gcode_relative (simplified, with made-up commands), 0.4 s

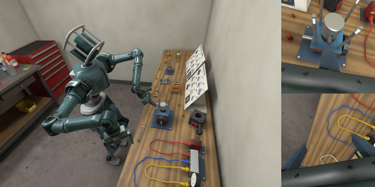R 452 -484 309, 12 -1 -99, 82 57 9, 110. L 534 -1 157, 71 -1 -70, -1 -100 0, 0. Base. Camera 719 -839 992, -26 73 -63, 96 26 -9

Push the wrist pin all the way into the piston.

T2 G91 G1 X14.8 Y0.1 Z0.3
